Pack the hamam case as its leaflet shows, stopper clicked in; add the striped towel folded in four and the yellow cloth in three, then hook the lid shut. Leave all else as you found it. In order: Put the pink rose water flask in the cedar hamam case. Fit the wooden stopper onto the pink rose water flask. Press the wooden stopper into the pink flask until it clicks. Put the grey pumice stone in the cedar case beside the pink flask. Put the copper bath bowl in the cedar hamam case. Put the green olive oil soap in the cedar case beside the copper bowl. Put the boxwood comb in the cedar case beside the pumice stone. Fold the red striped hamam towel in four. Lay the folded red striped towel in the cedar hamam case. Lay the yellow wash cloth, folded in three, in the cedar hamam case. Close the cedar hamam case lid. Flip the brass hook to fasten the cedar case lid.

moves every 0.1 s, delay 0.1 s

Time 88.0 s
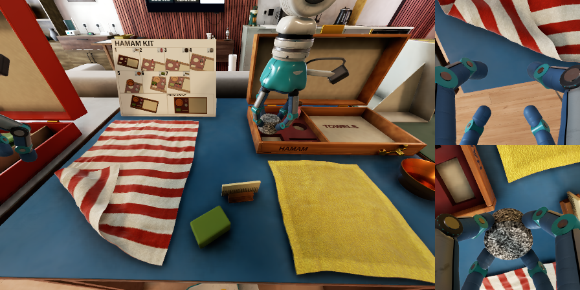C542 R535541325500600500410500456041t500474623i528500623m500528623r473500623e588441309 L423539282500600500585500553055t500534623i534500623m500466623r466500623e367462242 E486542

R534473528500492500500e530490487
R539487532500491500500
R540499533500490500500
R540510532500490499500
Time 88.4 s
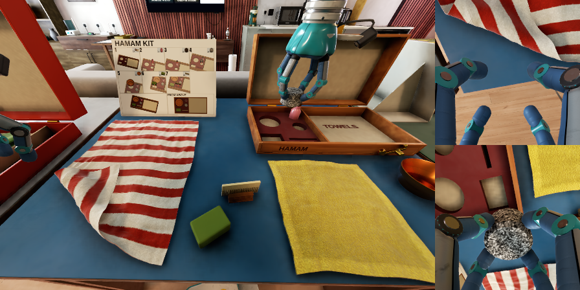C542 R551535339499600499416499445041t500474623i528500623m500528623r473500623e600441305 L423539282500600500585500553055t500534623i534500623m500466623r466500623e367462242 E486542

R539517532501490499500
R537523529501491499500
R535526527500492500500
R531528524500492500500
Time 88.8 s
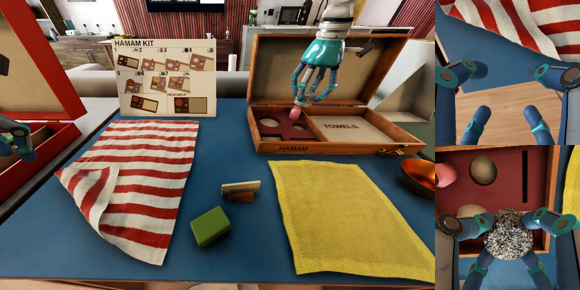C542 R567545352500600499424499435041t500474623i528500623m500528623r473500623e605451306 L423539282500600501585500553055t500534623i534500623m500466623r466500623e367462242 E486542

R525528519501493500500
R516522513501496500500
R508514506501498500500
R503505502
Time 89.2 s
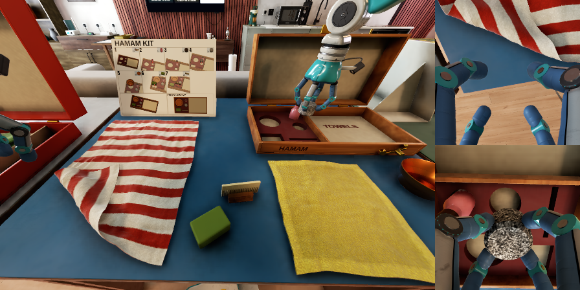C542 R575555358500600500429499429041t500474623i528500623m500528623r473500623e605460307 L423539282500600500585500553055t500534623i534500623m500466623r466500623e367462242 E486542

R501500500
hold
hold
R500504499
R501510499
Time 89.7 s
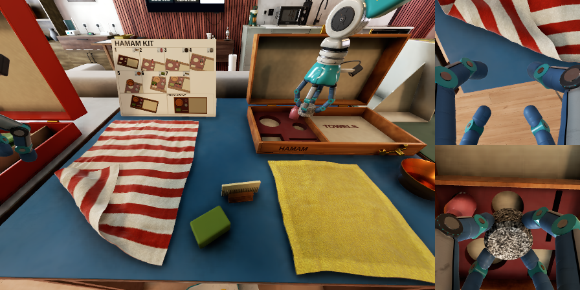C542 R575556359500600500429500429041t500474623i528500623m500528623r473500623e604461307 L423539282500600500585500553055t500534623i534500623m500466623r466500623e367462242 E486542

R501515500
R501518501
R500519500
R500517499
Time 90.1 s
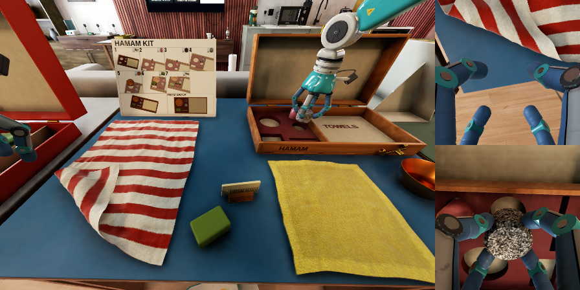C542 R575563359500600500429500429041t500474623i528500623m500528623r473500623e603466309 L423539282500600500585500553055t500534623i534500623m500466623r466500623e367462242 E486542

R500515499
R501513499
R500511499
R500508499
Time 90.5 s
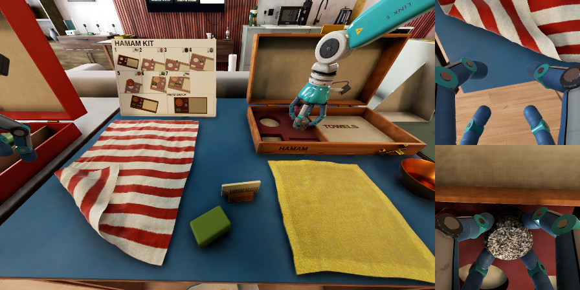C542 R575570359500600500429500429041t500474623i528500623m500528623r473500623e601471309 L423539282500600500585500553055t500534623i534500623m500466623r466500623e367462242 E486542

R500503499
R501501499
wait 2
Rt500505498i493500498m500493498r506500498
Rt500501500i499500500m500499500r501500500
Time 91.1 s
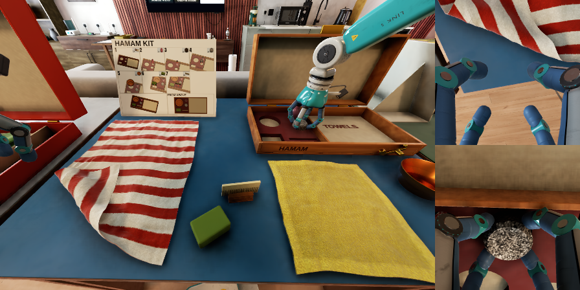C542 R575572359500600500429500429043t500472624i528500623m500529623r472500623e601472310 L423539282500600501585500553055t500534623i534500623m500466623r466500623e367462242 E486542

Rt500499500i501500500m500501500r499500500
Rt500497500i503500500m500503500r497500500
Rt500496500i504500500m500504500r496500500
Rt500495500i506500500m500504500r495500500
Ri507500500m500502500r497500500
hold
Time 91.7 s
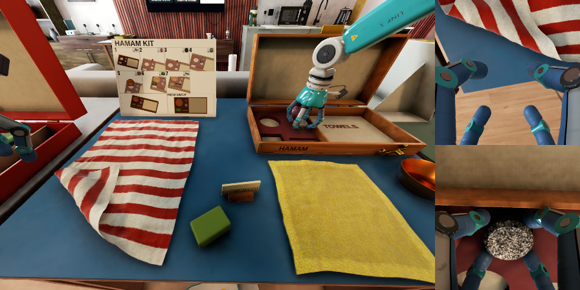C542 R575572359500600500429500429053t500467624i530500622m500533623r467500623e600472309 L423539282500600500585500553055t500534623i534500623m500466623r466500623e367462242 E486542

Ri507500501
Ri508500501
R503498498
R503494498i508500501
R503487498i508500501
R501480499
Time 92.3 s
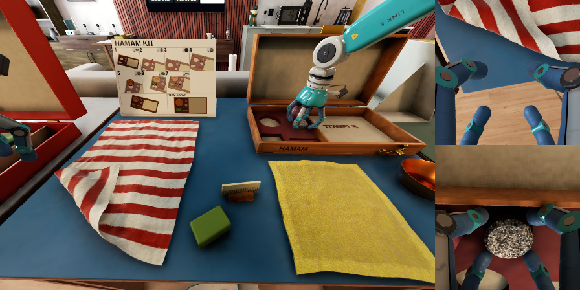C542 R575570359500600500429500429053t500467624i535500623m500533623r467500623e601470309 L423539282500600500585500553055t500534623i534500623m500466623r466500623e367462242 E486542

R500478499i500500501
R500483499i496500500e502486499
R500489500i495500499
Ri496500499
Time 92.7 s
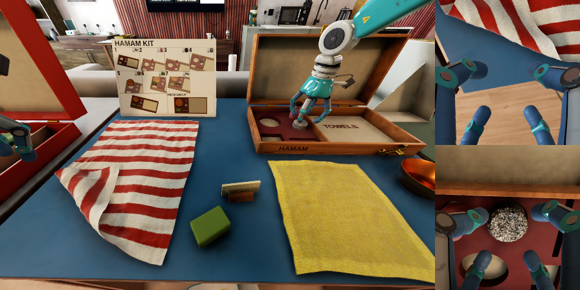C542 R575563359500600500429500429053t500467624i536500624m500533623r467500623e602464309 L423539282500600500585500553055t500534623i534500623m500466623r466500623e367462242 E486542

hold
hold
R503496497t500492499i507500500m500508500r491500500
R505494494t500483499i516500500m500517500r483500500
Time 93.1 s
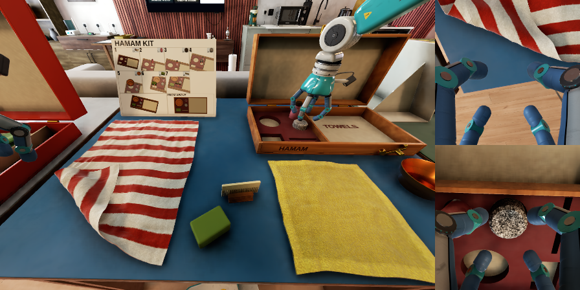C542 R575562358500600500429500429056t500465623i535500623m500534623r465500623e603464308 L423539282500600500585500553055t500534623i534500623m500466623r466500623e367462242 E486542

R508492490t500477500i523500500m500524500r476500500
R511492486t500475500i527500500m500527500r473500500
R515493482t500479501i525500500m500525500r475500500
R519494479t500487500
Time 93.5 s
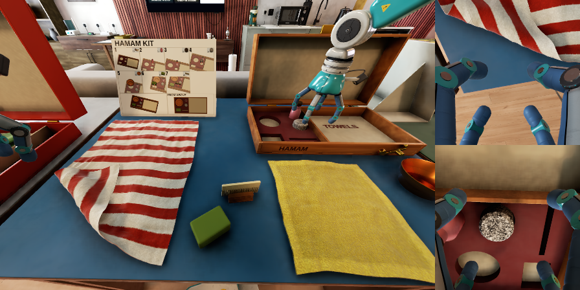C542 R580560353500600500429500429117t500435624i565500624m500565624r435500624e609460305 L423539282500600500585500553055t500534623i534500623m500466623r466500623e367462242 E486542

R521494476t500492499m500508499
R523495474
R524496473
R524497473
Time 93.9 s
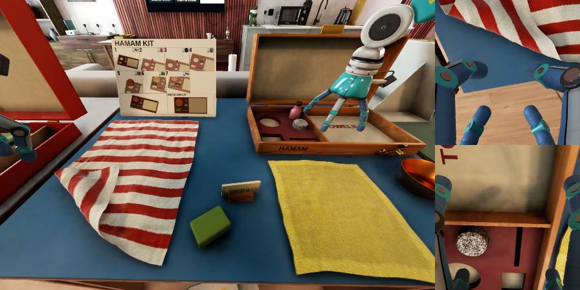C542 R590558342500600500429500429126t500427623i573500623m500573623r427500623e619455298 L423539282500600500585500553055t500534623i534500623m500466623r466500623e367462242 E486542

R523497473e524496478
R523497473e524497476
R524499472
R524500472499501500500
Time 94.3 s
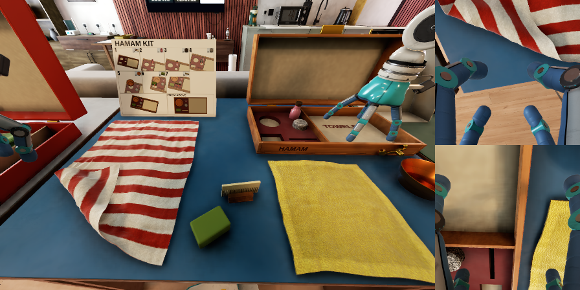C542 R600558331500600500429500429126t500427623i572500623m500573623r427500623e629453288 L423539282500600500585500553055t500534623i534500623m500466623r466500623e367462242 E486542

R524499473e520499474
R524499473e520500472
R525500472
R524501473
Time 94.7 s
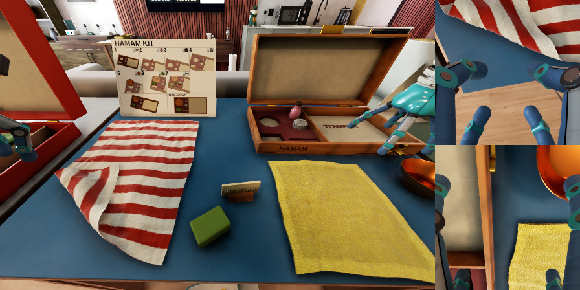C542 R611558319500600500429500430126t500427623i572500623m500573623r427500623e637452276 L423539282500600500585500553055t500534623i534500623m500466623r466500623e367462242 E486542

R523501473
R523502473
R522503475
R520503478
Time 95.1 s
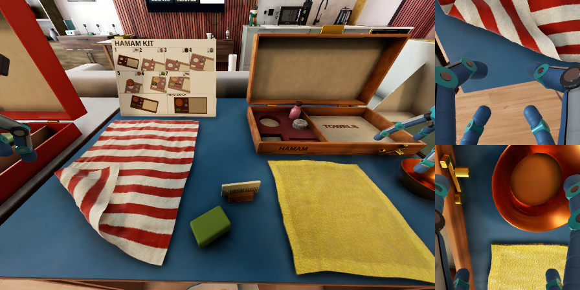C542 R621560308500600500429500430126t500427623i572500623m500573623r427500623e642451265 L423539283500600500585500553055t500534623i534500623m500466623r466500623e367462242 E486542

R516503482
R513503485
R510503488
R507503492
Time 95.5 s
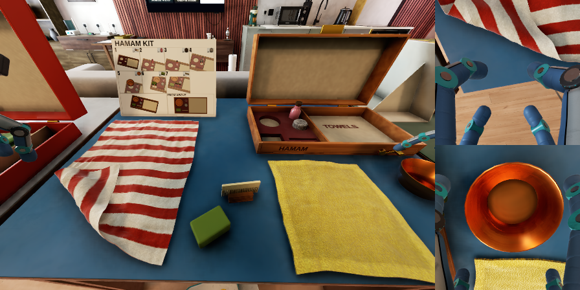C542 R627561301500600500429500430126t500427623i572500623m500573623r427500623e643450260 L423539282500600500585500553055t500534623i534500623m500466623r466500623e367462242 E486542

R503502496
hold
hold
hold
R500502500
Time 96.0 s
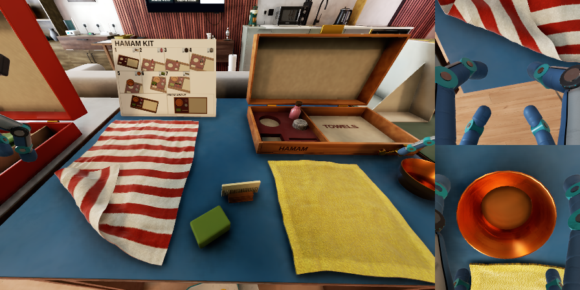C542 R627562300500600500429500430126t500427623i572500623m500573623r427500623e643450260 L423539282500600501585500553055t500534623i534500623m500466623r466500623e367462242 E486542

R500507500
R500513500
R500516501
R501514500
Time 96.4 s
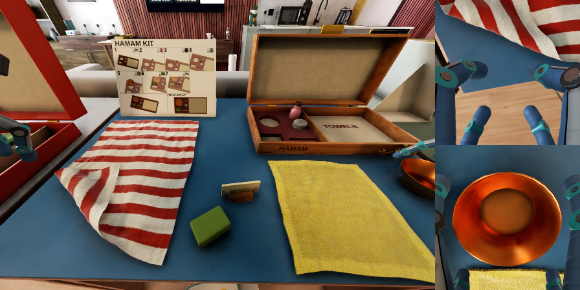C542 R627568300500600500428500430126t500427623i572500623m500573623r427500623e642453265 L423539282500600501585500553055t500534623i534500623m500466623r466500623e367462242 E486542

R500509499e500507504
R500504499
hold
hold
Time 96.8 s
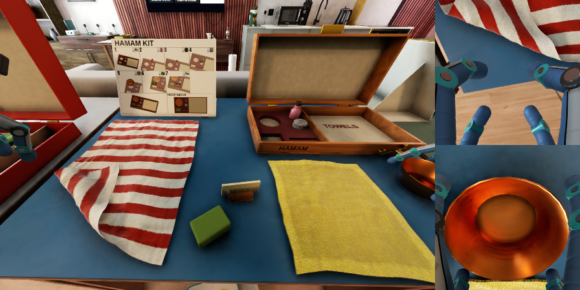C542 R627570300500600500428500430126t500427623i572500623m500573623r427500623e642455266 L423538282500600501585500553055t500534623i534500623m500466623r466500623e367462242 E486542

hold
Rt500505501i496500500m500496500r504500500
Rt500506500i495500500m500495500r505500500
Rt500505500m500496500
Rt500504500i496500500m500496500r504500500
Rt500503500i496500500m500496500r504500500
Rt500503500m500496500
Rt500502500i497500500m500496500r503500500
Rt500503500i497500500m500496500r503500500
Rt500503500i497500500r503500500
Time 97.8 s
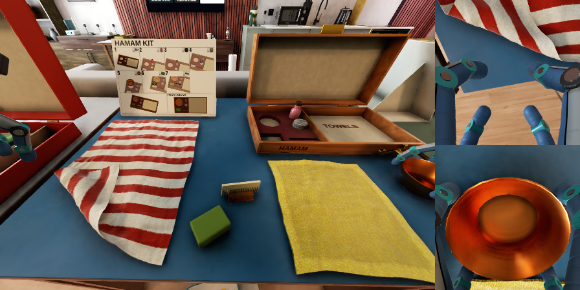C542 R627570300500600500428500430112t500437623i562500624m500562623r439500624e642455266 L423538282500600500585500553055t500534623i534500623m500466623r466500623e367462242 E486542

Rt500498500i502500500m500501500r503500500
Rr503500500
Rt500503500i496500500m500496500r502500500
Rt500510501i486500501m500486501r511500501
Rt500516501i477500501m500478501r519500501
Rt500516501i476500501m500476501r523500500
